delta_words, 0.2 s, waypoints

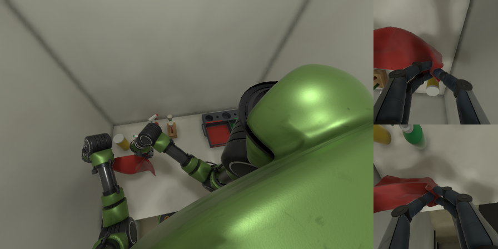R -217 712 256, 0 100 0, 99 0 11, 0, tips 0 -12 144, 12 3 146, -12 4 146. L -418 711 220, -2 100 5, -98 -1 -22, 0, tips 0 2 145, 12 -15 144, -12 -12 147. Base. Head -38 57. Camera 1781, 0 84 54, 100 0 0

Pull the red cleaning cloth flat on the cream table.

R right 9 down 47 near 44 ccw 1t500531481i500475485m500474485 L right 7 down 47 near 44 cw 1 open 1t500470478i500520492m500528486 B501500500 E501499
